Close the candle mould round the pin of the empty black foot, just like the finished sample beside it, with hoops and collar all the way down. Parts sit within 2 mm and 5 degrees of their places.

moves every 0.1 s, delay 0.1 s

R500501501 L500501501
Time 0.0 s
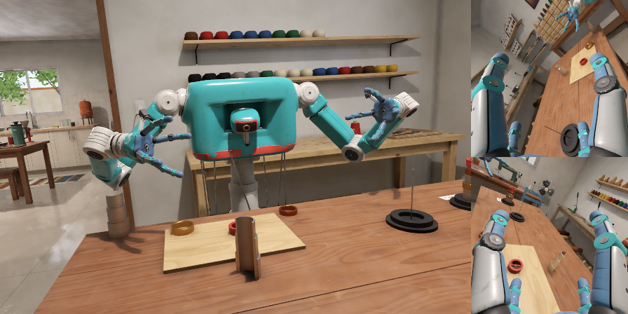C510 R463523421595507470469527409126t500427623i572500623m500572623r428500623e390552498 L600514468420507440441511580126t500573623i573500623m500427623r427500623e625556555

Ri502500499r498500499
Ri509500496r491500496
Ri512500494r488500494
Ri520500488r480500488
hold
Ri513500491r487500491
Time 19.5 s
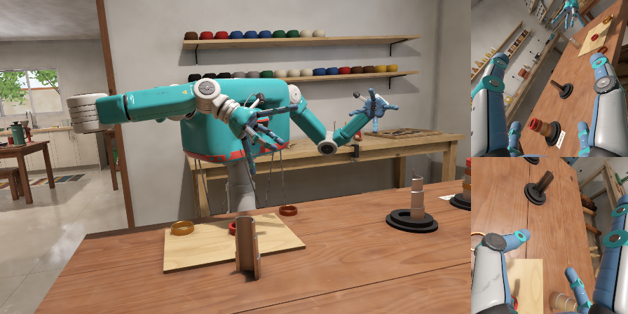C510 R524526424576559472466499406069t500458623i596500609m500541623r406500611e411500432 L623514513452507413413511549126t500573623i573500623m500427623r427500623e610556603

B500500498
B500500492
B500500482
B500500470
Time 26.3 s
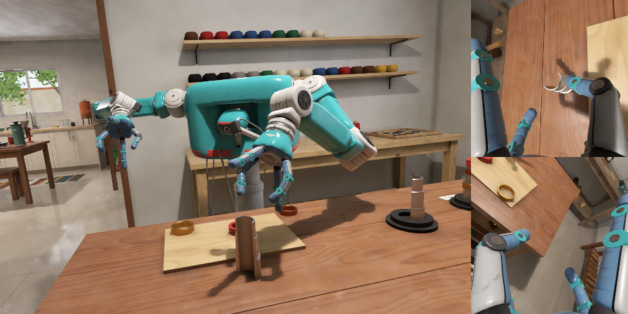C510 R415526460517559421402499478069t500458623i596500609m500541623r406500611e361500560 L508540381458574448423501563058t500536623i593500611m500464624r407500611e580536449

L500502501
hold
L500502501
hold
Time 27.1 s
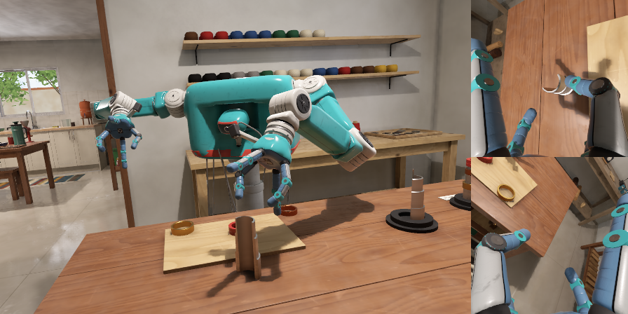C510 R415526460517559421402499478069t500458623i596500609m500541623r406500611e361499560 L506544380458574448423500564058t500536623i593500611m500464624r407500611e579537449

L489525490
L490521491
L493515494e491505502
L497508498
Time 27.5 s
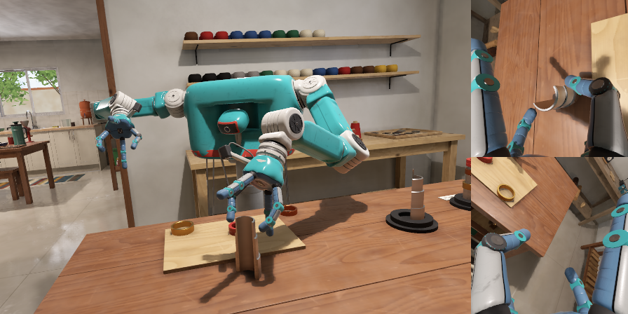C510 R415526460517559421402499478069t500458623i596500609m500541623r406500611e361500560 L501553376458575448422500563058t500536623i593500611m500464624r407500611e574539450

L500503500
hold
hold
L501499501
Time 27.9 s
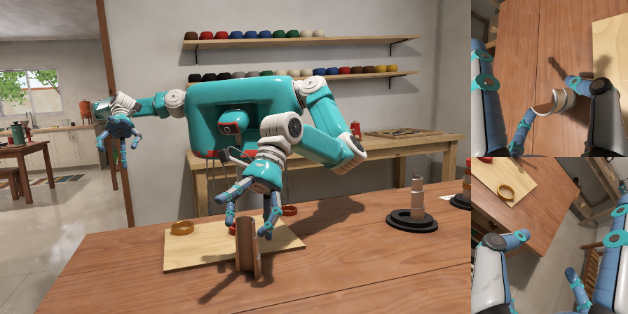C510 R415526460517559421402499478069t500458623i596500609m500541623r406500611e361500560 L501554376458575448422500563058t500536623i593500611m500464624r407500611e574539450

L502498501
hold
hold
L500500501500501500500
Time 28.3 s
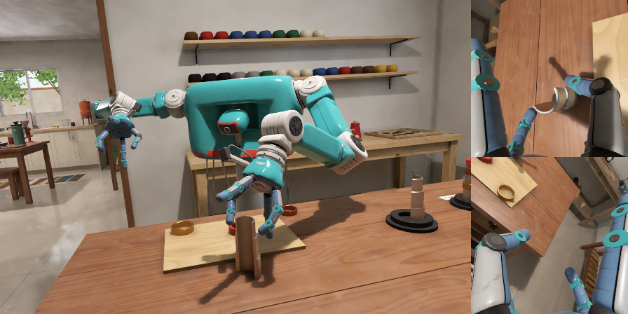C510 R415526460517559421402499478069t500458623i596500609m500541623r406500611e361500560 L502553376458574448422500563058t500536623i593500611m500464624r407500611e574539450

hold
hold
Lt500496500m500505500
Lt500495500m500506500
hold
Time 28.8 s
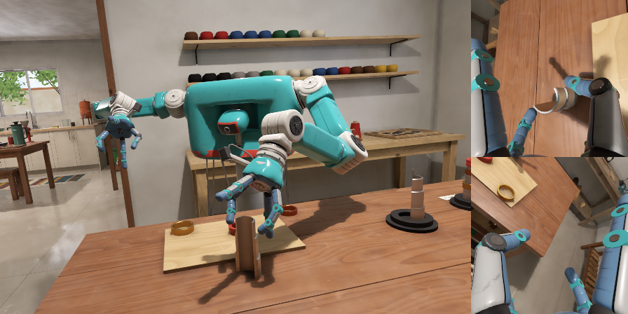C510 R415526460517559421402499478069t500458623i596500609m500541623r406500611e361500560 L502553376458575448423500564052t500533623i593500611m500467624r407500611e574539450

Lt500495500m500506499
Lt500495500m500506500
Lm500506500
Lt500495500m500505500
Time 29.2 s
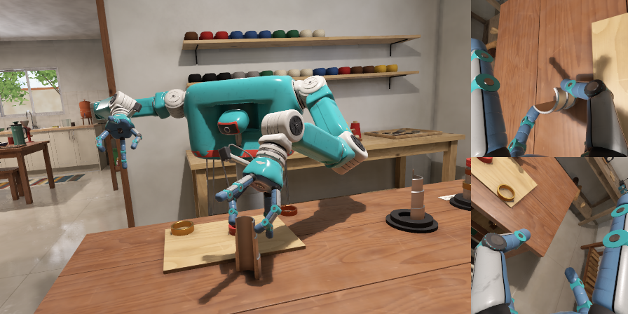C510 R415526460517559421402499478069t500458623i596500609m500541623r406500611e361500560 L502553376458575448423500564040t500527623i593500611m500473623r407500611e574539450

Lt500495500m500506500
Lm500501499
Lt500496499m500508497
Lt500492496i500500499m500516493r500500499
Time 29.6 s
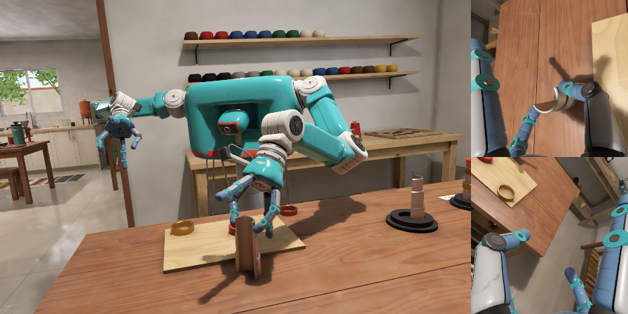C510 R415526460517559421402499478069t500458623i596500609m500541623r406500611e361500560 L502553376458575448423500564037t500525624i593500611m500474624r407500611e574539450

Lt500487494i497500502m500523490r503500502
Li495500504m500521491r505500504
L500497500t500486494i496500503r504500503
L500493500i497500502r503500502
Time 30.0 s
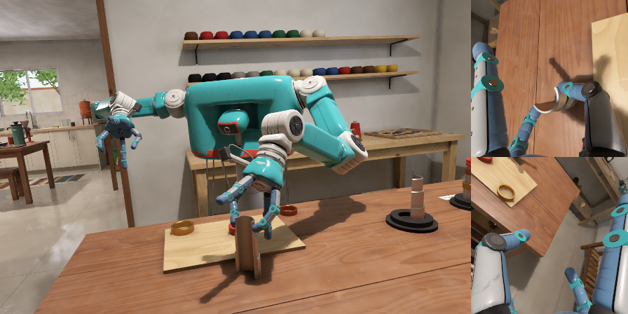C510 R415526460517559421402499478069t500458623i596500609m500541623r406500611e361500560 L502552376458575449423500564034t500525623i587500616m500477623r413500616e574538450

L500487501
L500484501
L501484501
L501487501
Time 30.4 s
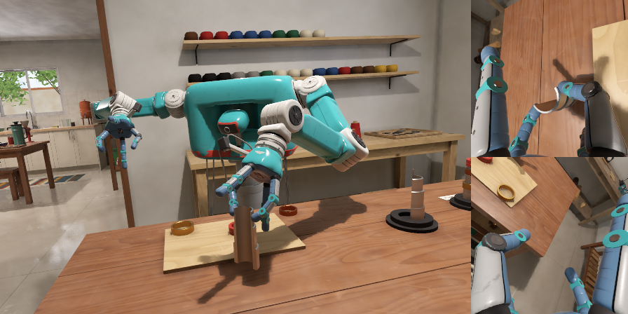C510 R415526460517559421402499478069t500458623i596500609m500541623r406500611e361500560 L502546376458575449423500564034t500524623i583500619m500477623r417500619e574535448

L500493501
hold
hold
hold
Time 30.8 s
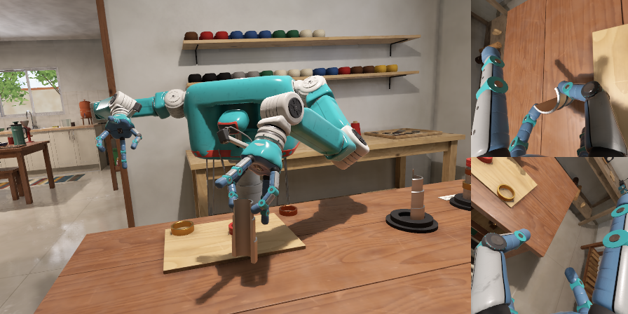C510 R415526460517559421402499478069t500458623i596500609m500541623r406500611e361500560 L501544376458575449423500564034t500524623i583500619m500477623r417500619e574534447

L507501505500497500500
L515501510500494500500
L525501515499489500500e515514511
L531501520500484500500e518515513
